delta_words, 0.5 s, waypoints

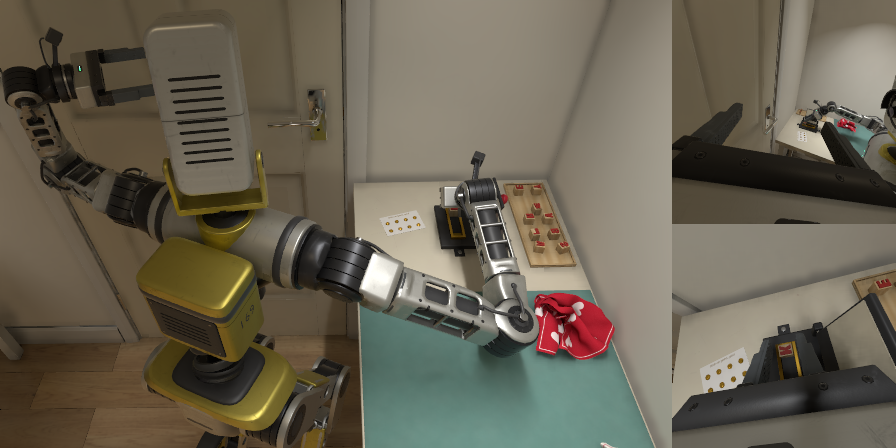R 272 906 943, 0 73 69, 100 0 0, 34. L -379 530 916, 93 7 36, 35 12 -93, 110. Base. Camera 974, -2 72 69, 100 2 0

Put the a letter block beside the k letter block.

R right 40 up 80 near 20 tipaway 9 cw 4 tipleft 1 L left 1 B500500500
